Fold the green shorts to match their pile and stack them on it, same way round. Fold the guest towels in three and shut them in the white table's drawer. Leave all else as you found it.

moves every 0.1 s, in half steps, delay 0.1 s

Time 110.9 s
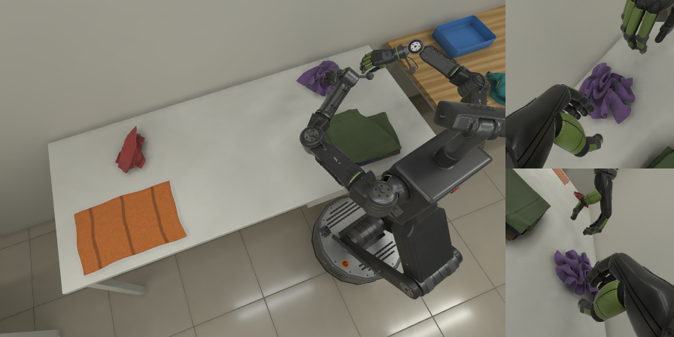C565 R637790512466592520407470478028t515525624i521568625m504569626r487569622l472571609e729761459 L594787485498600504512504401041t515481624i521425625m504425625r487424622l472422610e557755395

R483512495520468498500 L500506502
R481512495520468498500 L500506502
R481514495520470498500 L501508504
R481516495522470498500 L501508504
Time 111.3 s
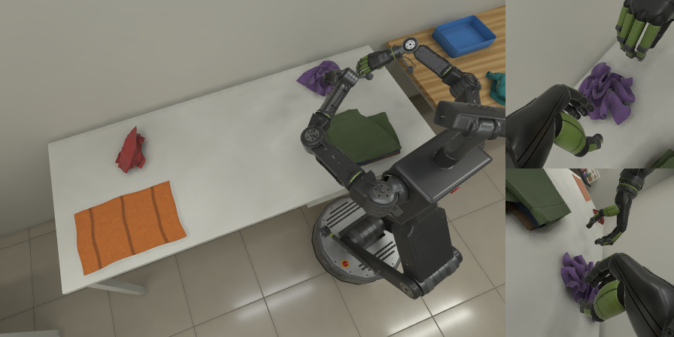C565 R633793512461589524416476452028t515525624i521568625m504569626r487569622l472571609e723764461 L594789486498600504512504401041t515481624i521425625m504425625r487424622l472422610e557756395

R480518493522468498500 L501508504
R479518494520468498500 L499508504
R477518494520470498500 L499508504
R479518494518472499500 L498508502
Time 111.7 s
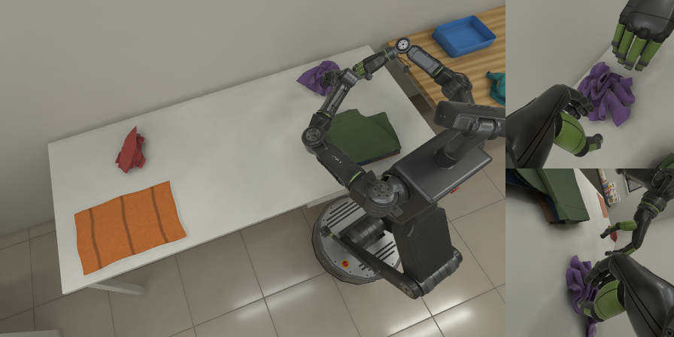C565 R629797511456585527429485431028t515525624i521568625m504569626r487569622l472571609e716766463 L594791488498600504512504401041t515481624i521425625m504425625r487424622l472422610e559757396

R480518493516474499500e467498508 L500506502
R485512495514480499500 L500504502
R489506496510486500500 L500502502
R495502495506492499500
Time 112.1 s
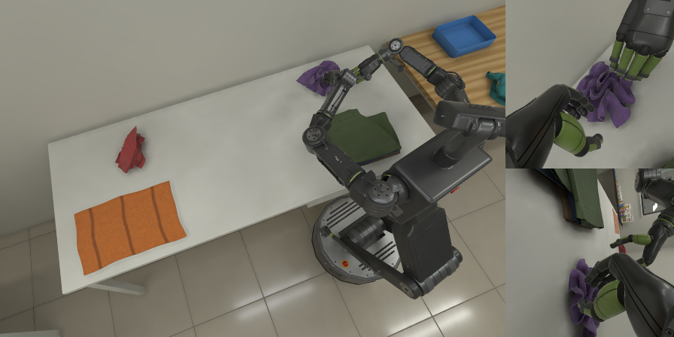C565 R625801511451582529443495418028t515525624i521568625m504569626r487569622l472571609e710766464 L594793489498600504512504401041t515481624i521425625m504425625r487424622l472422610e560758396

R497500496
L499498496
hold
hold
hold
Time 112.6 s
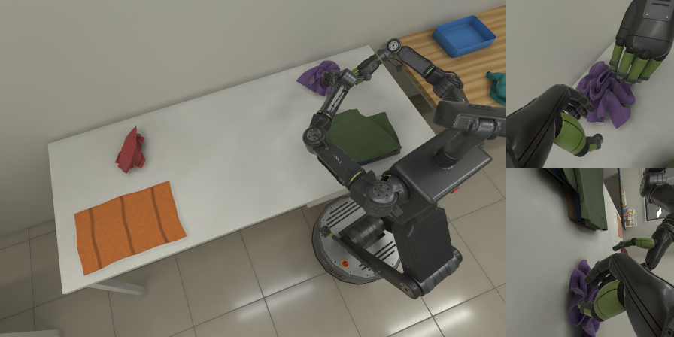C565 R624801511450582529446497416028t515525624i521568625m504569626r487569622l472571609e708766465 L594793489498600504512504401041t515481624i521425625m504425625r487424622l472422610e560758396

R499496496
L499496496
R499496496
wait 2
R498500498 L499498496
R494504499
R489510498
R486516499
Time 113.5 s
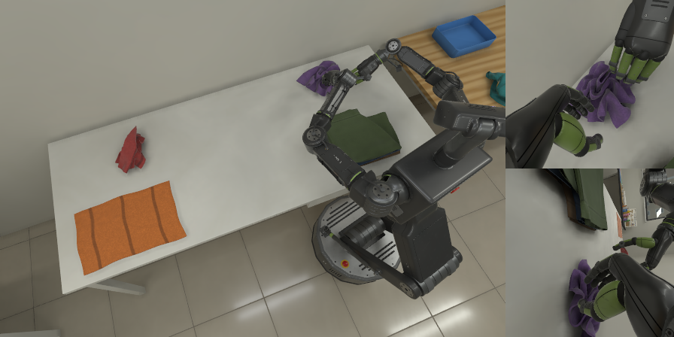C565 R623802511450582529446497416028t515525624i521568625m504569626r487569622l472571609e708767465 L594793489498600504512504401041t515481624i521425625m504425625r487424622l472422610e560758396

R486518501
R486518503
R484520503
R484520503
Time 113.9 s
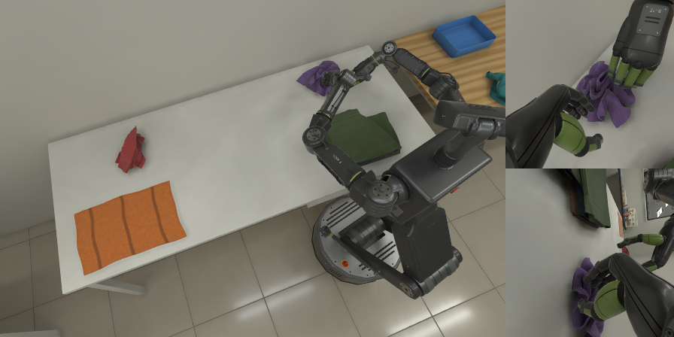C565 R620806512450582529446497416028t515525624i521568625m504569626r487569622l472571609e704768465 L594793489498600504512504401041t515481624i521425625m504425625r487424622l472422610e560758396

R487518505
R489516504
R490512502
R494508501
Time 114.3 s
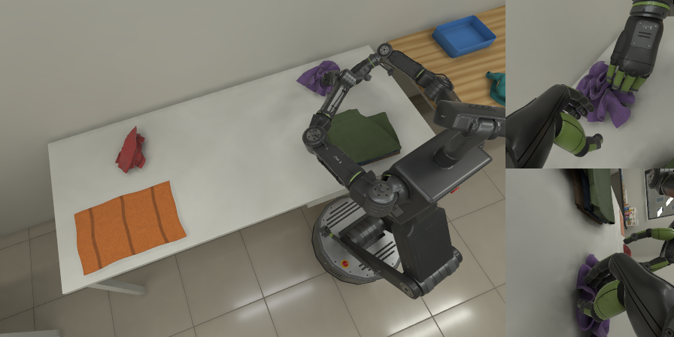C565 R617811513450582529447497416028t515525624i521568625m504569626r487569622l472571609e700770465 L594793489498600504512504401041t515481624i521425625m504425625r487424622l472422610e560758396

hold
hold
R500498498
R500498498
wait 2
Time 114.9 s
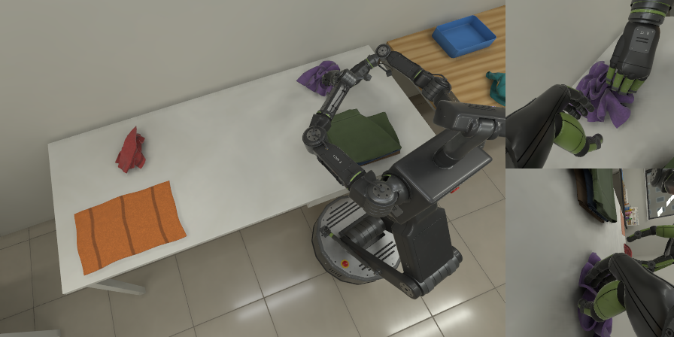C565 R616812514450582529446497416028t515525624i521568625m504569626r487569622l472571609e698770465 L594793489498600504512504401041t515481624i521425625m504425625r487424622l472422610e560758396

Rt500501500i500499500m500499500r500496500l500496500
Rt501513497i500493498m500496498r500494500l500493500
Rt502524492i499487496m500493497
Rt503529489i499485495m500492497r500496500
Rt503523490i499488496m500493498l500498500
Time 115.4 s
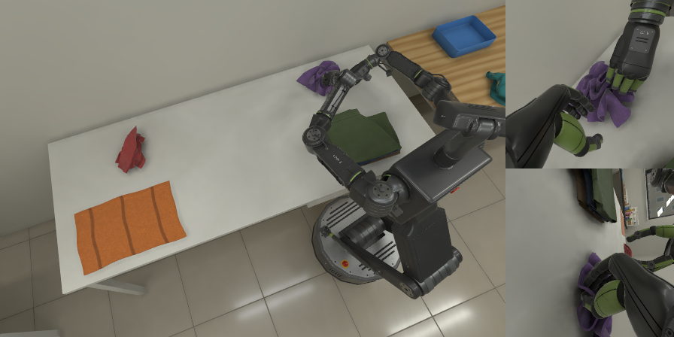C565 R616812514450582529447497416004t516542620i520559623m504563623r487563622l472565609e698770465 L594793489498600504512504401041t515481624i521425625m504425625r487424622l472422610e560758396

Rt503523488i500486495m500493498r500497500l500498500
Rt504524487i500484494m501492498r500497500l500497500
Rt504525486i500482493m501491498r500497500l500497500
Rt504526485i499481493r500497500l500496500
Rt503527484i498480492m500490497r500497500
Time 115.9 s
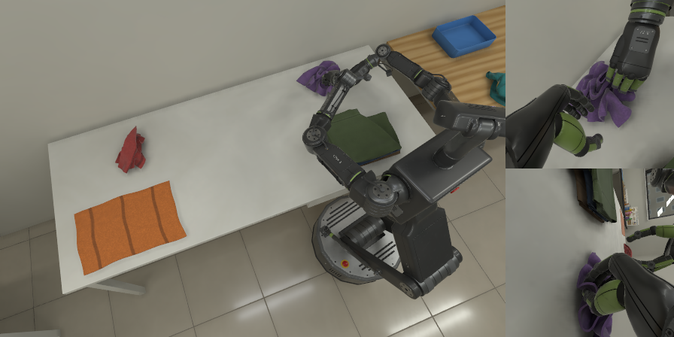C565 R616812514450582529446497416001t517544620i522559624m505560623r487559622l472561609e698770465 L594793489498600504512504401041t515481624i521425625m504425625r487424622l472422610e560758396

Rt503528484i498479492r500497500l500497500
Rt504529483m500490496r500497500
Rt503530483i497479491m500489496l500498500
Rt501532482r500498500l500498500
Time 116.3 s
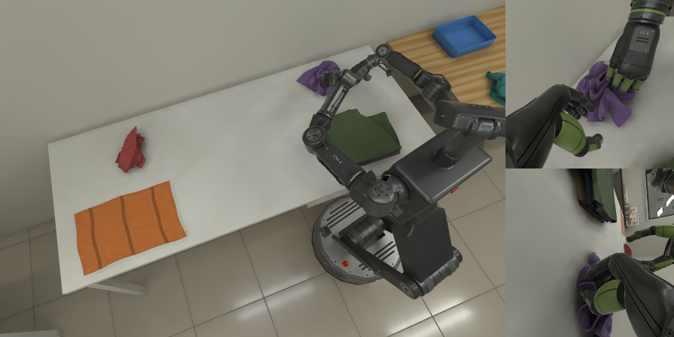C565 R616812514450582529446497416000t520543621i528557625m504559624r487556622l472557609e698770465 L594793489498600504512504401041t515481624i521425625m504425625r487424622l472422610e560758396

Ri490482492m501487495r500498500l501498500
Rr500497500l501497500
Rm502488495
Ri492483493m501487495
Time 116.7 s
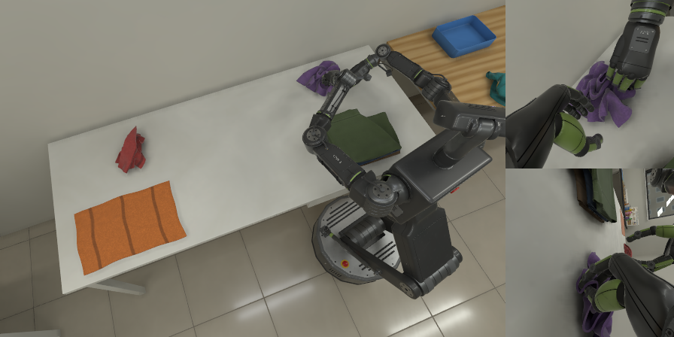C565 R616812514450582529446497416000t516551619i528553624m503558625r487553622l473555609e698770465 L594793489498600504512504401041t515481624i521425625m504425625r487424622l472422610e560758396

Ri492483492m501487494
Rt505525484i494481491r500499500l500499500
Ri496480490m502487494
hold
Rm502486494
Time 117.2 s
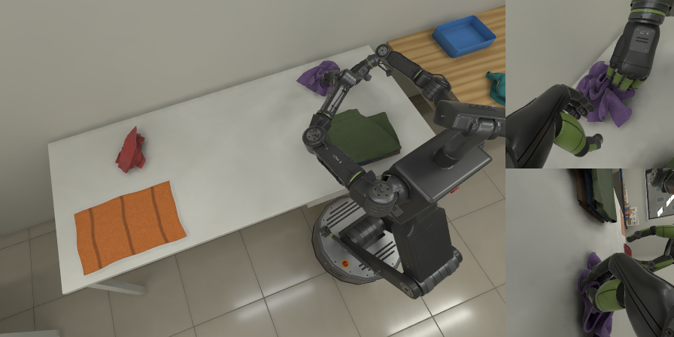C565 R616812514450582529446497416000t514551619i524554625m504558626r487551622l473553609e698770465 L594793489498600504512504401041t515481624i521425625m504425625r487424622l472422610e560758396

hold
Rt506526484
R504496497500504500500r500499500 L502500500
R509494496500510500500i495480490l500499500 L502504502
R516494497500516500500i495479490 L507508503
R520492498500520500500 L509512504
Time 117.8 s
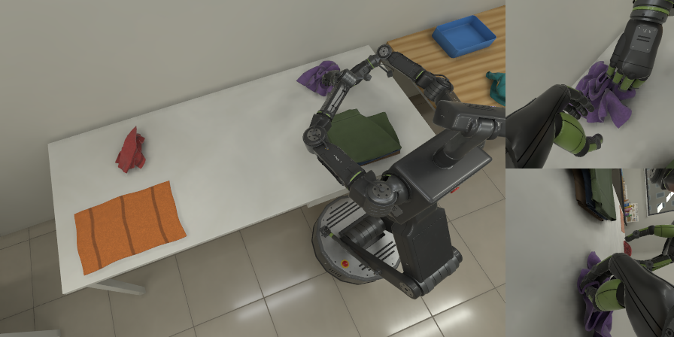C565 R618812514452582531442497418000t514551619i524554625m504558626r487550622l473552609e700770464 L594794490498600504512504401041t515481624i521425625m504425625r487424622l472422610e560758397

R522492500500522500500 L509514506502498500500
R522492500500524500500t506526483 L507516507
R522492498500524500500 L509516506500498500500
R524492498500524500500e545492492 L509514506
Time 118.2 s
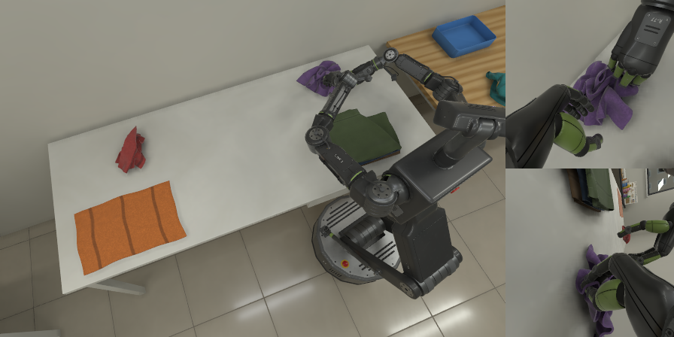C565 R623811515458582539429497429000t514551619i523555625m504558626r487550622l473552609e710771463 L596798491499600504513504401041t515481624i521425625m504425625r487424622l472422610e562760398

R524490500500526502500 L510514508
R522490500500526502500 L510516508502498500500
R522494498500524500500 L509514506e514498510
R520492498500520500500m500484492 L507512505500498500500e512492508
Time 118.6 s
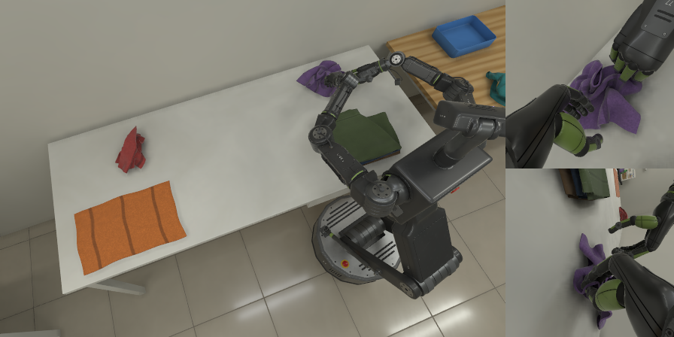C565 R628810515465582546417497444000t514551619i523555625m504559626r487550622l473552609e719770461 L599802494499600504514504401041t515481624i521425625m504425625r487424622l472422610e566761399

R514492499500516500500 L505508503e509490506
R510494498500512500500 L504506501e507492505
R506496497500506500500i497477489m504485493r500499500 Le505494505
hold
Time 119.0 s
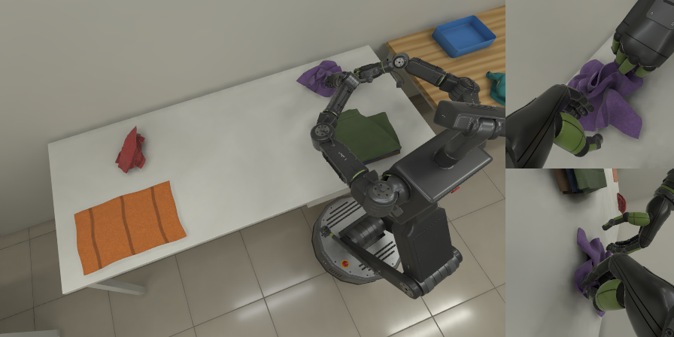C565 R631809516471582550412497453000t513551619i522555625m501558626r487550622l473552609e724768459 L600804495498600504515504401041t515481624i521425625m504425625r487424622l472422610e567759400

L500498498
hold
hold
R500498498498500498500 L507498495502496500500
R500498498496500499500 L515498495502490498500e510490508
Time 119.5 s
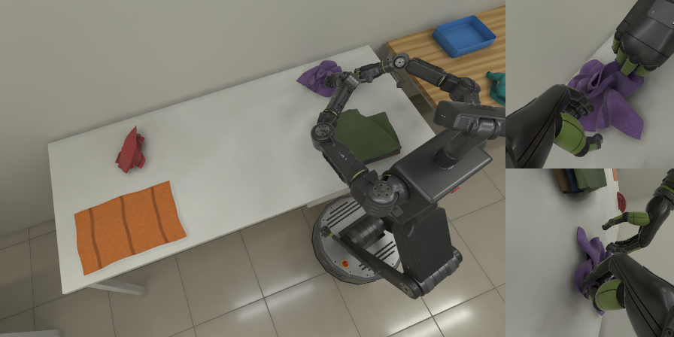C565 R632809516471582550412497453000t514551619i522555625m504558627r487549622l473552609e725768459 L600804495498600504515504401041t515481624i521425625m504425625r487424622l472422610e567759401

R498496498493500497500 L523500494502486498500e515482514
R500496500491500496500 L528500495501482496500e521490512
R498496498491500496500 L531502492501478496500e524500510
R498496498489500496500 L531506492501476496500e528504511
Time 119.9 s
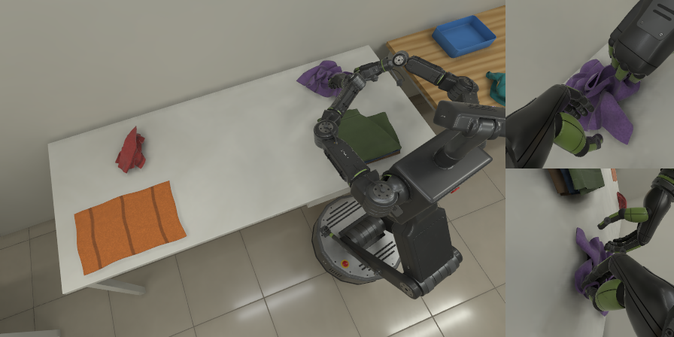C565 R632809516473585545411496454000t514551619i522555625m504558627r487549622l473552609e723768460 L605804494501600505526505404041t515481624i521425625m504425625r487424622l472422610e570757402

R498496498489500496500 L529508493501476496500
R500494500489500496500 L523510494501478496500
R498496498489500496500 L519514494502484498500
R498496498489500496500 L517518495502490498500
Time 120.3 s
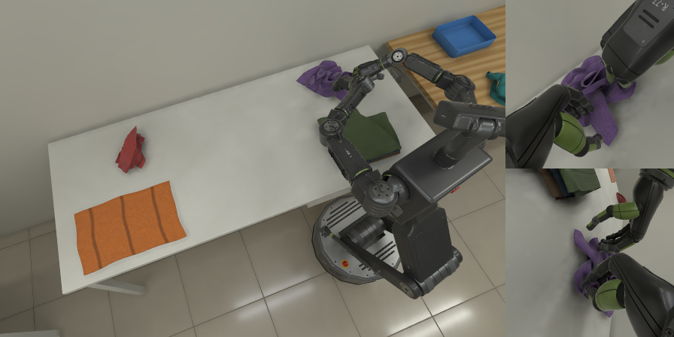C565 R632809516476589538411495454000t514551619i522555625m504558627r487549622l473552609e720767461 L611807493503600506542505410041t515481624i521425625m504425625r487424622l472422610e575758404

R498496498491500496500 L515522495
R500496498491500496500 L511524494
R500498498493500495500 L507520495
R500498500495500497500 L503516495
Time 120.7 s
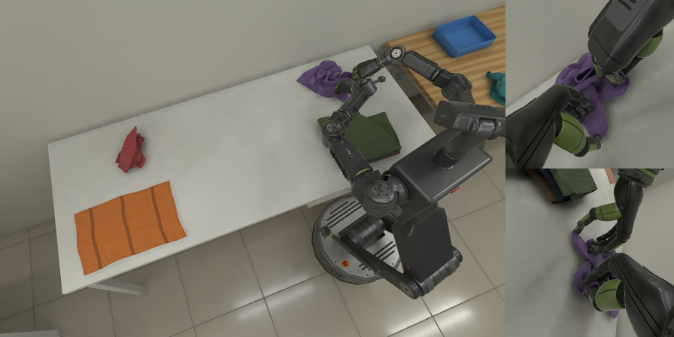C565 R632809516478592531411494454000t514551619i522555625m504558627r487549622l473552609e716766463 L614812493503600507545505411041t515481624i521425625m504425625r487424622l472422610e578761404

L502508498
hold
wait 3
L500500498
L500502498
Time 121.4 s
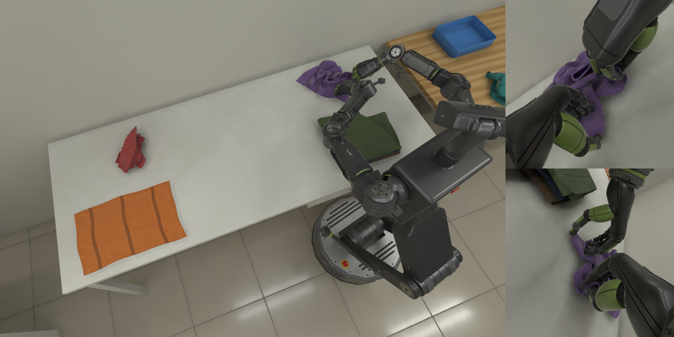C565 R632809516479593530411495454000t514551619i522555625m504558627r487549622l473552609e715766463 L615814493503600507545505411041t515481624i521425625m504425625r487424622l472422610e579763404

L499502496
L499502496i500499501
L500502498
L500502498
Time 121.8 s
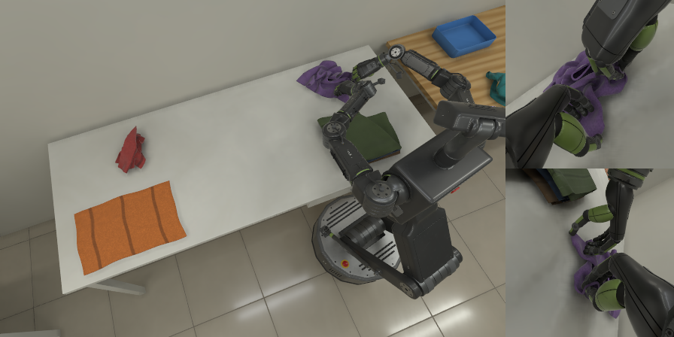C565 R632809516479593530411495454000t514551619i522555625m504558627r487549622l473552609e715766463 L615814493503600507545505411041t515481624i521425625m504425625r487424622l472422610e579763404

L500504498
hold
hold
Li500498500r501500500
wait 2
L499504496500500500500i500498500
L501504496505500503500
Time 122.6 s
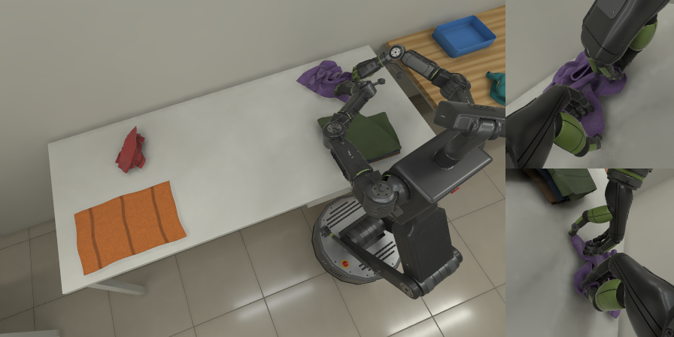C565 R632809516479593530411495454000t514551619i522555625m504558627r487549622l473552609e715766463 L615815493503600508545506411041t515481624i521425626m504425625r488424622l472422610e579763404

hold
L499504496502498502500r499500500
Lt500501501i500499500
hold
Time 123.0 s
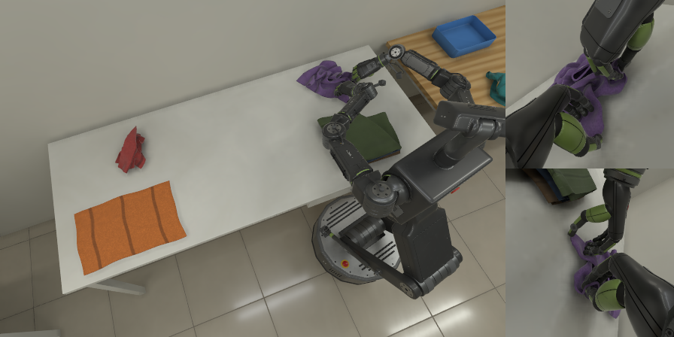C565 R632809516479593530411495454000t514551619i522555625m504558627r487549622l473552609e715766463 L615815493501599511545509411041t515481624i521424625m504425625r488424622l472422610e579764404

hold
L499506496
hold
Lt500502500m500499501
Li500500499
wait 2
Lt500495499i500502500m500502499r500505500l500506500
Lt501481496i500509499m500506498
Lt503469491i500515498m500509498
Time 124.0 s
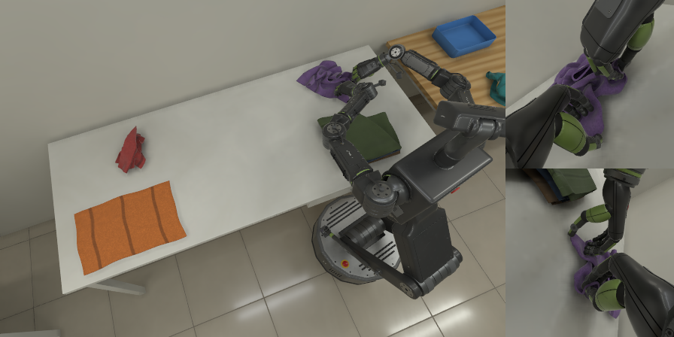C565 R632809516479593530411495454000t514551619i522555625m504558627r487549622l473552609e715766463 L615815493501599510545509411040t515480624i521424624m504425626r487425622l472423610e579764404

Lt503472490i500516497m500509498r500504500l500503500
L499504496t502482493i499513497m500509498r500506500l500505500
Lt500497500i499507499m500506499r500507500l500506500
Lt499504503i500503500m500503501l500505500
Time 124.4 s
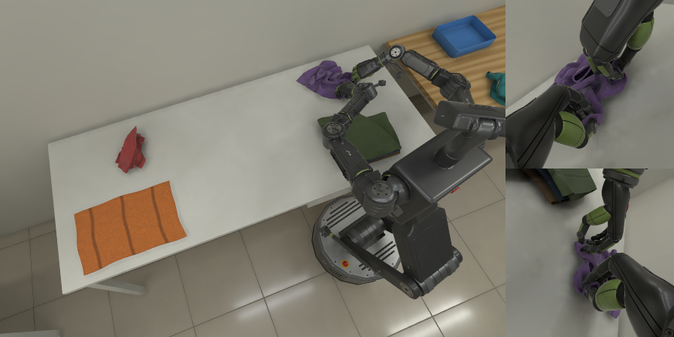C565 R632809516479593530411495454000t514551619i522555625m504558627r487549622l473552609e715766463 L615815493500599511545509411002t517453617i521437623m504435623r487432621l472430610e579764404

L499506496t499506503i500502500r500505500l500505500
Lt499506503i500501500m500500501r500503500l500502500
Lt499509503i500498501m500498501r500499500l500498500
Lt499513503i500495501m500495501r500495500l500494500
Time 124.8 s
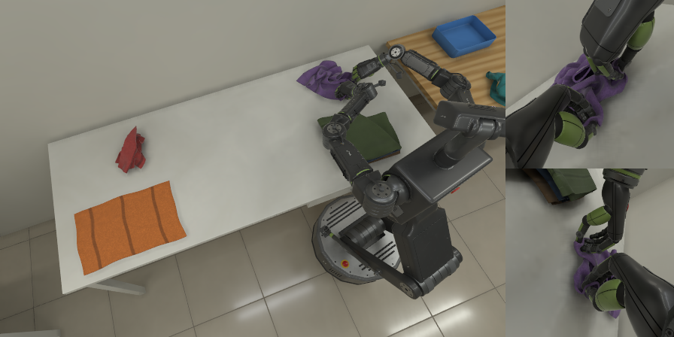C565 R632809516479593530411495454000t514551619i522555625m504558627r487549622l473552609e715766463 L615815493500599511545510411007t516459621i521437624m504438624r487437621l472436610e579764404

Lt499513502i500495501m500494501r500494500l500494500
Li500495501m500494501r500495500
Lt500504501i501495502r500496501
L497504496t500496500i500498501m500499501r500504501l500505500
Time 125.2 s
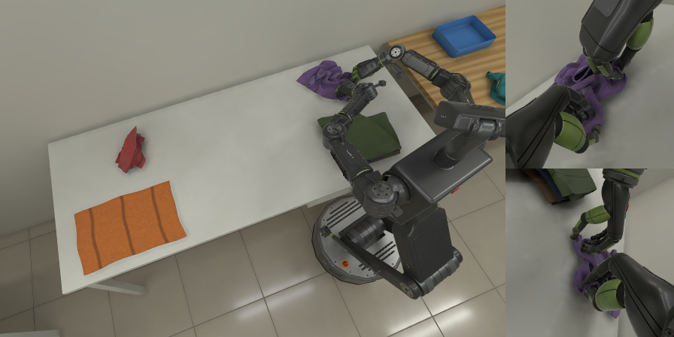C565 R632809516479593530411495454000t514551619i522555625m504558627r487549622l473552609e715766463 L615815493500599511545509411024t515473624i521434624m504433624r487432621l472430610e579764404

L497506496t502485497i500505499m500504500r500505500
Lt503474491i499512496m500507498
L499506496t503476490i500513496m500507497r500503500l501502500
Lt502480491i500512496m500507498r500503500l501502500
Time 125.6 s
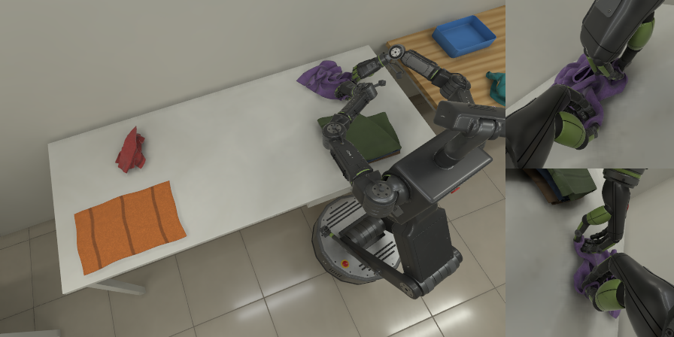C565 R632809516479593530411495454000t514551619i522555625m504558627r487549622l473552609e715766463 L615815493500599511545510411006t516458621i521438624m504437624r487436621l472434610e579764404

Lt502485493i500511497m500505499
Lt503478488i499516495m501507498r500503500l500502500
Lt503477487i499517494m501508497r500503500l500503500
Lt503475485i499518493m500508497r500503500l500503500
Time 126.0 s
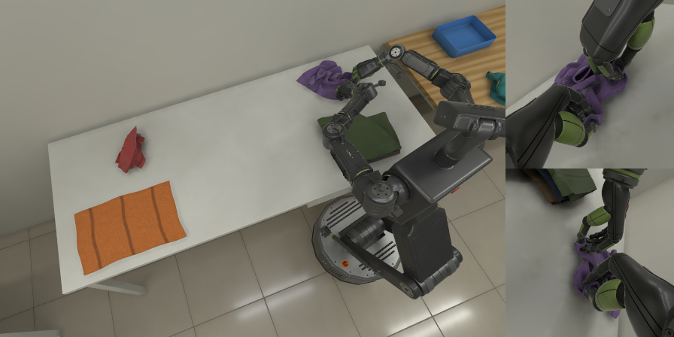C565 R632809516479593530411495454000t514551619i522555625m504558627r487549622l473552609e715766463 L615815493500599511545509411000t517455620i521439624m504440623r487438621l473436610e579764404

Lt503474485i499519493m500508497
Lm500509497r500502500l500502500
Li499520493r500502500
Lt504473484i499521492m501509497r500502500l500502500
Lm501509497r500502500
Lt504472483m501510496r500502500
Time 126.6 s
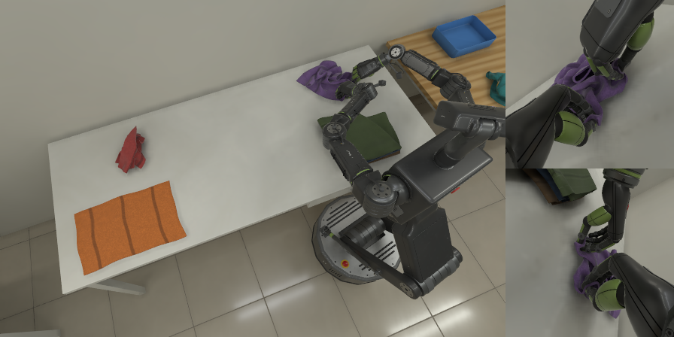C565 R632809516479593530411495454000t514551619i522555625m504558627r487549622l473552609e715766463 L615815493500599511545509411000t516455620i520439624m504441624r487442621l473441610e579764404

Li500522492r500502500l500501500
hold
Lt504471483
Li502522491m500510496r500502500l500501500
hold
Lt504470482i500523490
Lm501510496r500501500l500501500
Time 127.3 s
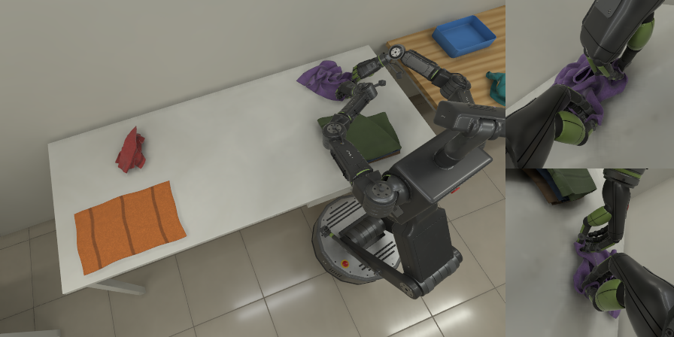C565 R632809516479593530411495454000t514551619i522555625m504558627r487549622l473552609e715766463 L615815493500599511545510411000t518455621i523439625m504443624r487445621l472443610e579764404

hold
hold
hold
R499488496 L495494495
R500480498 L493482493
